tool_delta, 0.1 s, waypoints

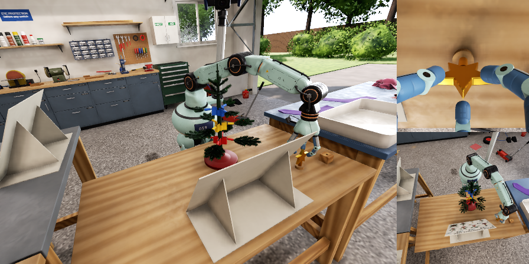R 418 446 669, 0 100 0, 100 0 -6, 44, tips 0 -30 146, 26 15 146, -26 15 146. Base. Camera 537, -4 43 90, 100 8 0

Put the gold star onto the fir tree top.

R499500530500499500501t500500500i500500500m499500500 B500499500
